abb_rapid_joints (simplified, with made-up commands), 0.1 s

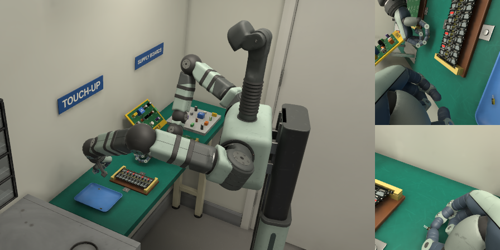R joints 117 32 8 126 -22 44 -12, 466 -163 12, 19 55 -82, 95 -32 0, 0, tips 15 32 91, 16 44 92, 5 37 57, -8 35 51. L joints 112 14 36 77 -2 -34 -120, 578 26 77, 39 -10 -92, 39 92 6, 4, tips 14 -27 91, 15 -52 92, 5 -36 62, -8 -34 55. Torso joints 689. Base. Camera 89 1257 1049, 11 -86 -49, -98 -18 8
T_ROB_R: MoveAbsJ [116.9,32.0,7.7,126.3,-21.8,44.3,-12.5], v10, fine, tool0;
T_ROB_R: g_MoveTo 0.0;
T_ROB_R: Set_thumb [14.8,32.0,90.6];
T_ROB_R: Set_index [16.3,44.0,91.9];
T_ROB_R: Set_middle [5.4,36.6,56.9];
T_ROB_R: Set_ring [-8.1,34.8,50.5];
T_ROB_L: MoveAbsJ [112.5,13.8,35.6,77.1,-1.9,-34.4,-119.8], v10, fine, tool0;
T_ROB_L: g_MoveTo 4.4;
T_ROB_L: Set_thumb [14.4,-27.1,90.6];
T_ROB_L: Set_index [15.0,-51.7,91.8];
T_ROB_L: Set_middle [5.4,-36.5,62.1];
T_ROB_L: Set_ring [-8.3,-34.2,55.1];
Set_torso [688.5];
Set_base [0.0,0.0,0.0];

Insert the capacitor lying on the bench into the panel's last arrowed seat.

T_ROB_R: MoveAbsJ [117.6,31.9,7.5,126.5,-21.7,43.7,-12.9], v30, fine, tool0;
T_ROB_R: Set_thumb [14.8,34.5,89.1];
T_ROB_R: Set_index [16.8,40.5,89.9];
T_ROB_R: Set_middle [5.4,36.6,57.4];
T_ROB_R: Set_ring [-8.1,34.9,50.4];
T_ROB_L: g_MoveTo 4.2;
T_ROB_L: Set_thumb [14.4,-26.9,90.5];
T_ROB_L: Set_index [14.8,-50.9,91.7];
T_ROB_L: Set_middle [5.4,-36.7,61.7];
T_ROB_L: Set_ring [-8.3,-34.1,54.3];
Set_base [-0.1,0.0,0.0];
